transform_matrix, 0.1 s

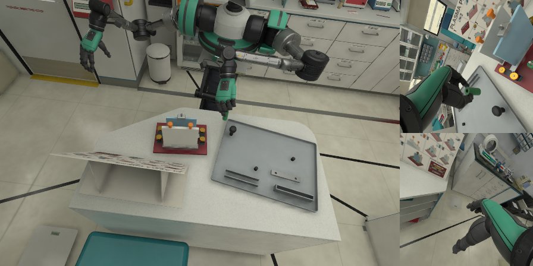R 399 -521 222, -1 0 -100, 98 -20 -1, 96, tips 15 -12 123, 21 106 124, 4 106 125, -13 107 122, -28 104 102. L 482 89 210, 9 37 -93, -100 8 -6, 8, tips 15 -31 124, 15 -61 126, 7 -45 63, -10 -43 56, -22 -42 50. Base. Camera 1054 84 868, -55 -9 -83, -27 96 8
right matrix: 0.198 0.980 -0.011 0.399 0.980 -0.198 -0.004 -0.521 -0.006 -0.009 -1.000 0.222; gripper: 0.096; thumb: 0.015 -0.012 0.123; index: 0.021 0.106 0.124; middle: 0.004 0.106 0.125; ring: -0.013 0.107 0.122; little: -0.028 0.104 0.102
left matrix: -0.049 -0.995 0.087 0.482 -0.927 0.078 0.367 0.089 -0.372 -0.062 -0.926 0.210; gripper: 0.008; thumb: 0.015 -0.031 0.124; index: 0.015 -0.061 0.126; middle: 0.007 -0.045 0.063; ring: -0.010 -0.043 0.056; little: -0.022 -0.042 0.050
base: 0.000 0.000 0.000

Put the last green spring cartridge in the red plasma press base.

right matrix: 0.197 0.980 -0.010 0.399 0.980 -0.197 -0.003 -0.521 -0.005 -0.010 -1.000 0.222
left matrix: -0.078 -0.993 0.093 0.478 -0.929 0.106 0.354 0.026 -0.361 -0.059 -0.931 0.212; gripper: 0.000; thumb: 0.016 -0.040 0.122; index: 0.017 -0.052 0.122; ring: -0.011 -0.043 0.056
